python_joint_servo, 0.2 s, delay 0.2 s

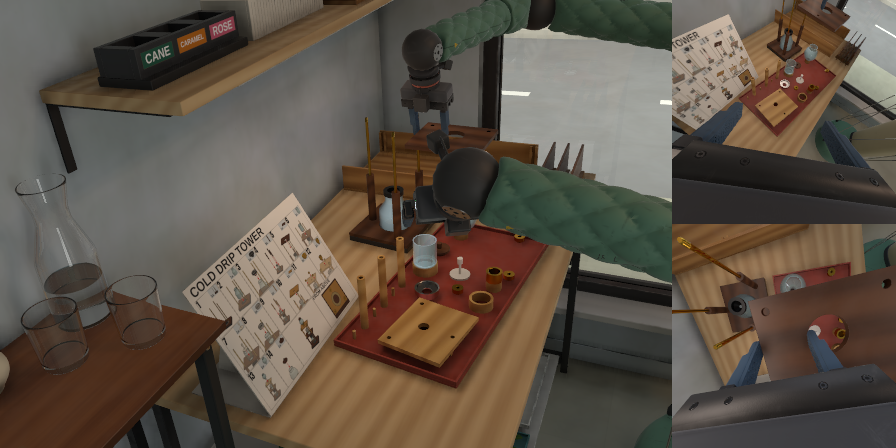R joints 97 28 -92 91 -86 102 -11, 826 -77 353, -6 -20 -98, -96 29 0, 61. L joints 92 77 -84 95 134 -72 -63, 760 486 432, 17 -75 -64, -97 -22 0, 110. Torso joints 760. Camera 710 1385 927, 21 -85 -49, -98 -20 -9
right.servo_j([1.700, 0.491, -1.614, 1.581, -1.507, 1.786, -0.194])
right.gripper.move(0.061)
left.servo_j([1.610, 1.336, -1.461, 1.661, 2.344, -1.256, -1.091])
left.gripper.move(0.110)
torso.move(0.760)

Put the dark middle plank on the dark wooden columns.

right.servo_j([1.748, 0.533, -1.682, 1.505, -1.385, 1.761, 0.161])
right.gripper.move(0.042)
left.servo_j([1.609, 1.337, -1.461, 1.661, 2.345, -1.255, -1.093])
